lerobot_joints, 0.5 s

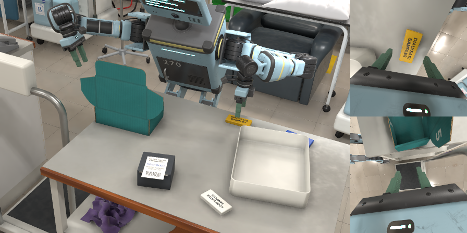R joints 140 57 -75 87 -64 104 -50, 523 -315 217, 1 38 -93, 100 0 1, 41. L joints 145 81 -95 130 -78 99 -41, 380 365 73, 0 0 -100, -100 1 0, 83. Torso joints 285. Base. Camera 2052 643 1114, -79 -27 -55, -35 93 5
{"right_j1.pos": 139.7, "right_j2.pos": 57.2, "right_j3.pos": -74.8, "right_j4.pos": 87.2, "right_j5.pos": -63.6, "right_j6.pos": 104.2, "right_j7.pos": -50.4, "right_grip.pos": 38, "left_j1.pos": 144.8, "left_j2.pos": 80.7, "left_j3.pos": -95.2, "left_j4.pos": 129.6, "left_j5.pos": -78.0, "left_j6.pos": 99.3, "left_j7.pos": -40.9, "left_grip.pos": 75, "t1.pos": 285.2, "forward.pos": 0.0, "left.pos": 0.0, "turn_left.pos": 0.0}

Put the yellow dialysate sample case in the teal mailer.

{"right_j1.pos": 139.7, "right_j2.pos": 57.1, "right_j3.pos": -74.8, "right_j4.pos": 87.2, "right_j5.pos": -63.6, "right_j6.pos": 104.2, "right_j7.pos": -50.4, "right_grip.pos": 38, "left_j1.pos": 142.3, "left_j2.pos": 82.4, "left_j3.pos": -96.2, "left_j4.pos": 130.7, "left_j5.pos": -80.8, "left_j6.pos": 97.0, "left_j7.pos": -42.8, "left_grip.pos": 71, "t1.pos": 285.3, "forward.pos": 0.0, "left.pos": 0.0, "turn_left.pos": 0.0}
